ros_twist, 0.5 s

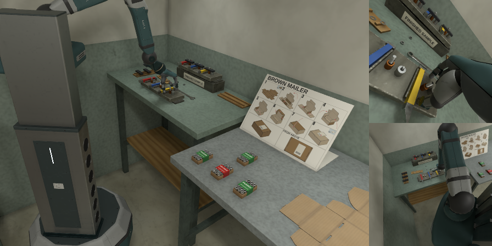R 325 -480 903, -1 -7 -100, 51 -86 6, 36, tips 15 12 124, 15 82 125, 6 44 74. Base. Camera -1150 -571 1536, 87 0 -50, 3 -100 4

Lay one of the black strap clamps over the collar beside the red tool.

twist: {linear: {x: 0.059, y: 0.040, z: 0.092}, angular: {x: 0.02, y: -0.04, z: 0.07}}
gripper: {position: 0.036}
thumb: {thumb_x: 0.000, thumb_y: 0.000, thumb_z: 0.000}
index: {index_x: 0.000, index_y: 0.000, index_z: 0.000}
middle: {middle_x: 0.000, middle_y: 0.000, middle_z: 0.000}
cmd_vel: {linear: {x: 0.000, y: 0.000}, angular: {z: 0.000}}
